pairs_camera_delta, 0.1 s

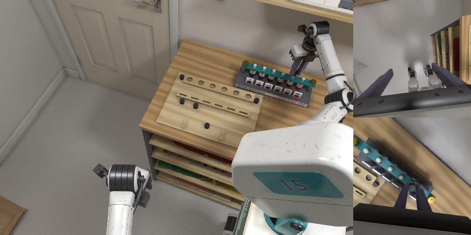R 549 -207 1336, 0 51 86, 99 -13 8, 22. L -114 265 850, 0 51 86, 38 -80 47, 128. Base. Camera 1172, 0 -51 -86

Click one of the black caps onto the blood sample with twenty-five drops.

R: position x=+0 y=+2 z=+2 rotation rx=+0.0 ry=+0.0 rz=+0.1 grip=-22 | L: position x=+0 y=+0 z=+0 | base forward=+0 left=+0 turn_left=+0.0
